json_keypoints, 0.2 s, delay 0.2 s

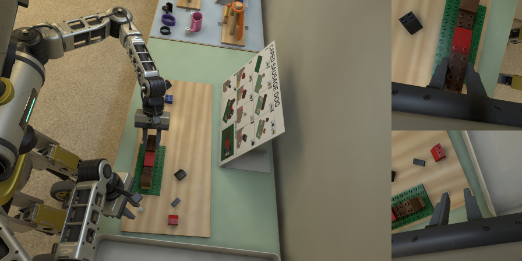R 363 -175 115, 36 -10 -93, -27 -96 0, 26. L 401 67 78, -3 -45 -89, -100 8 0, 31. Base. Camera 445 -466 947, 10 56 -82, 99 -3 11
{"right": {"points": [319.6, -163.1, 226.3, 369.1, -152.8, 115.1, 356.8, -196.9, 115.0]}, "left": {"points": [404.9, 121.6, 185.1, 375.9, 69.5, 77.9, 426.5, 65.5, 78.2]}, "base": [0.0, 0.0, 0.000]}

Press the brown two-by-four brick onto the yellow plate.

{"right": {"points": [320.3, -163.1, 225.8, 369.6, -152.9, 114.5, 357.4, -196.9, 114.4]}, "left": {"points": [405.4, 120.4, 173.9, 391.2, 68.1, 66.4, 411.4, 66.5, 66.4]}, "base": [0.1, -0.1, 0.000]}
